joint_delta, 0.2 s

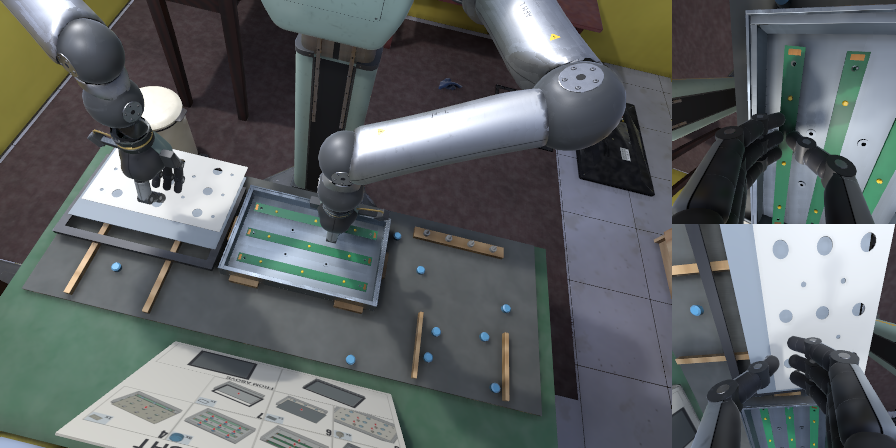R joints 109 48 -121 120 -69 2 -20, 450 -242 947, 1 0 -100, -100 0 -1, 10, tips 0 -15 145, 23 13 146, 0 13 146, -23 13 146. L joints 97 24 -117 109 -67 13 -7, 396 107 887, -26 1 -97, 97 1 -26, 2, tips 0 11 145, 23 -8 147, 0 -8 147, -23 -8 147. Torso joints 770. Base. Camera 792 114 1608, -48 -1 -88, -21 97 11

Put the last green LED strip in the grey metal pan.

R500500500500500500500501t500499501i500501500m500501500r500501500 L493494496493501496496498t500483492i500509497m500509496r500508497 B500500500
